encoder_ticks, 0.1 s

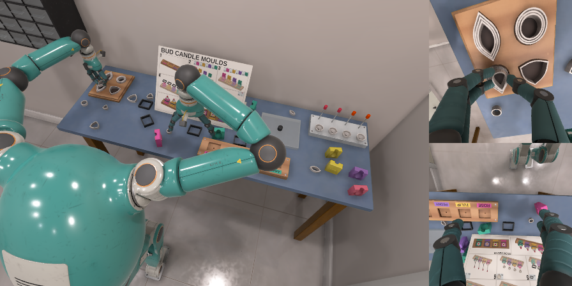R joints 130 103 -68 133 124 -101 -27, 332 -280 211, 0 0 -100, 0 100 0, 126, tips 0 -75 146, 12 74 147, -12 74 147. L joints 105 60 -66 70 -91 93 -76, 635 259 50, 1 -1 -100, -34 -94 0, 18, tips 0 18 145, 12 -18 146, -12 -17 146. Torso joints 366. Base. Camera -185 -443 929, 55 8 -83, 19 -98 3
3524,3225,1279,3565,3456,904,1743,126,0,-75,146,12,74,147,-12,74,147,3245,2728,1297,2842,1013,3102,1182,18,0,18,145,12,-18,146,-12,-17,146,366,0,0,2048

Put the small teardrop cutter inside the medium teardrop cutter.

3524,3225,1279,3565,3456,904,1743,126,0,-75,146,12,74,147,-12,74,147,3242,2736,1298,2852,1014,3101,1186,3,0,10,143,12,-11,144,-12,-11,144,366,0,0,2048
